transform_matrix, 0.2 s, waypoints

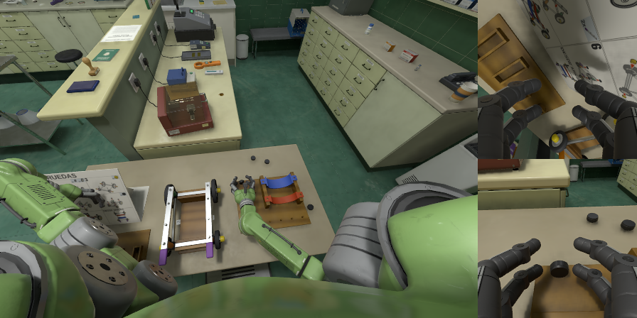R 453 -73 54, 91 -1 -41, -1 -100 0, 38, tips 18 -27 147, 18 27 146, -18 27 146, -18 -27 147. L 356 523 168, -8 -13 -99, 84 -54 0, 38, tips 18 27 146, 18 -27 146, -18 -27 146, -18 27 147. Base. Head -8 56. Camera 102 -8 783, 55 -8 -83, -14 -99 0
right matrix: 0.410 -0.014 0.912 0.453 -0.008 -1.000 -0.011 -0.073 0.912 -0.003 -0.410 0.054; gripper: 0.038; thumb: 0.018 -0.027 0.147; index: 0.018 0.027 0.146; middle: -0.018 0.027 0.146; ring: -0.018 -0.027 0.147
left matrix: 0.535 0.841 -0.084 0.356 0.830 -0.541 -0.134 0.523 -0.158 0.002 -0.987 0.168; gripper: 0.038; thumb: 0.018 0.027 0.146; index: 0.018 -0.027 0.146; middle: -0.018 -0.027 0.146; ring: -0.018 0.027 0.147
base: 0.000 0.000 0.000
head: -0.140 0.979

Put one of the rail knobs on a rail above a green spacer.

right matrix: 0.403 -0.022 0.915 0.457 -0.010 -1.000 -0.020 -0.075 0.915 -0.001 -0.403 0.048; index: 0.018 0.027 0.147; middle: -0.018 0.027 0.147
left matrix: 0.535 0.841 -0.084 0.355 0.830 -0.541 -0.134 0.523 -0.158 0.002 -0.987 0.168; gripper: 0.039; middle: -0.018 -0.028 0.146
head: -0.138 0.979
